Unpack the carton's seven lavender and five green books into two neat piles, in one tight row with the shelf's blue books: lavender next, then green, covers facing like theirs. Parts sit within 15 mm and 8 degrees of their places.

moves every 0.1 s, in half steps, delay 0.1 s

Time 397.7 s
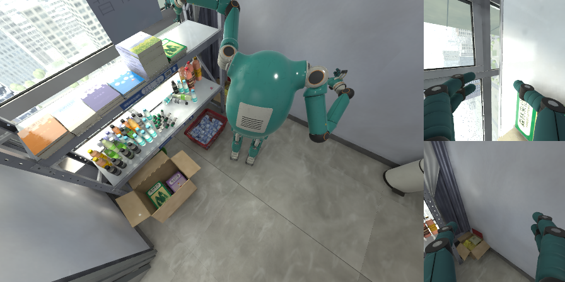C560 R680676477492507599599509507126t500425646i512574647m488574647e640695364 L415612575442556559539583460072t500545645i512456647m488456647e519601538

L418518478496494496500t500519500i500481499
L420518478496492496500m500488499
L418518478496492496500t500505500
L418518478496494496500e422492484
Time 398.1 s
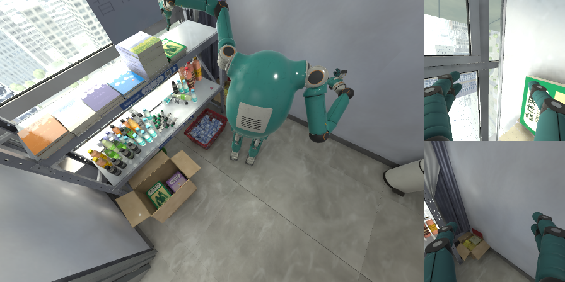C560 R680676477492507599599509507126t500425646i512574647m488574647e640695364 L397616570441560554545580459121t500570646i512431647m488432647e502601538

L418518478496494494500i500499500m500499500
L420516478496494494500
L428516480496494496500
L440514484496494498500
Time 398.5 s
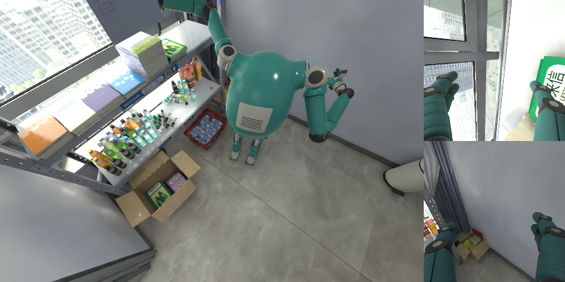C560 R680676477492507599599509507126t500425646i512574647m488574647e640695364 L378620565442565549550576459126t500572646i512429646m488429647e484600533

L458510488498496498500
L474504492
L488500496500498500500
hold
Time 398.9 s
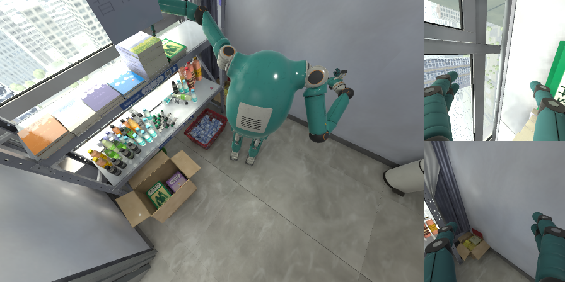C560 R680676477492507599599509507126t500425646i512574647m488574647e640695364 L368622563441567546553574459126t500572646i512429646m488429647e474602529

hold
hold
hold
L492518504496500494500
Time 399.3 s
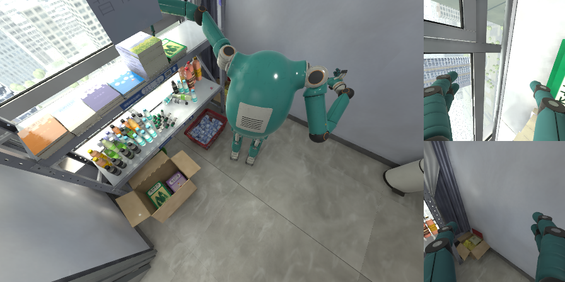C560 R680676477492507599599509507126t500425646i512574647m488574647e640695364 L368622562441567545553574459126t500572646i512429646m488429647e474602529

L482538510490500488500
L478544510490500488500
L482542508492500490500
L490538506494500492500
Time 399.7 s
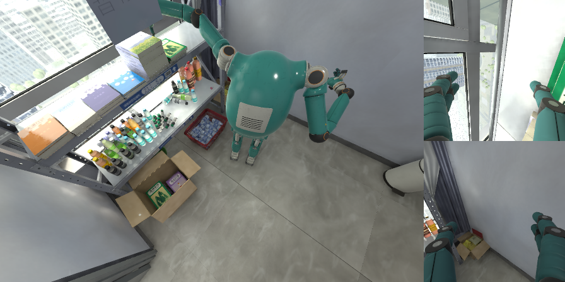C560 R680676477492507599599509507126t500425646i512574647m488574647e640695364 L365629564446573542558569456126t500572646i512429646m488429647e467605526

L494534504496500494500
L498532500
L500528500
L504522500500502500500
